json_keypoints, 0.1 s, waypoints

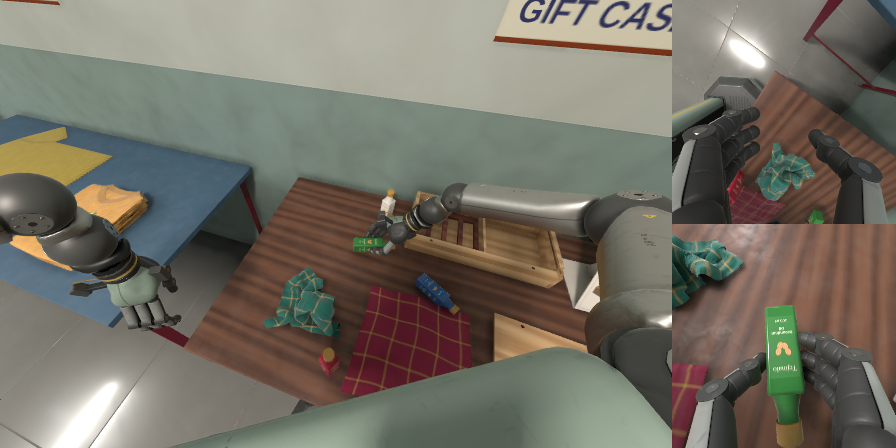R 567 -240 862, 19 60 -78, 96 -27 3, 31, tips 0 -25 144, 23 24 146, 0 24 146, -23 24 146. L 410 301 1015, -1 0 -100, 100 -1 -1, 56, tips 0 38 145, 23 -36 146, 0 -36 146, -23 -36 146. Base. Head -12 50. Camera 130 -17 1533, 63 -13 -77, -21 -98 0
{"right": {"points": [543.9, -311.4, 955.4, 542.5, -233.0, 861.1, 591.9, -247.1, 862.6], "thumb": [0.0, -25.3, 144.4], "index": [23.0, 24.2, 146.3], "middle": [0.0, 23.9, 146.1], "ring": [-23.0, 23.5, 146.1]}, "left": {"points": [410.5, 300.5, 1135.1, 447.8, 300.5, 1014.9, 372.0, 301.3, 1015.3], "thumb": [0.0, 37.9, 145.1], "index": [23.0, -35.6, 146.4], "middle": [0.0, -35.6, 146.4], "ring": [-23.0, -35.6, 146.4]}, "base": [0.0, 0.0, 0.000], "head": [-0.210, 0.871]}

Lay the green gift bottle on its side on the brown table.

{"right": {"points": [544.4, -313.6, 930.8, 550.4, -233.6, 839.7, 585.3, -244.5, 839.7], "thumb": [0.0, -7.4, 138.4], "index": [23.0, 12.8, 143.4], "middle": [0.0, 13.6, 143.3], "ring": [-23.0, 13.2, 143.2]}, "left": {"points": [410.2, 300.2, 1135.0, 447.5, 300.7, 1014.9, 372.2, 301.5, 1015.1], "thumb": [0.0, 38.0, 145.2], "index": [23.0, -35.4, 146.9], "middle": [0.0, -35.4, 146.9], "ring": [-23.0, -35.4, 146.9]}, "base": [-0.5, -0.3, -0.001], "head": [-0.201, 0.862]}
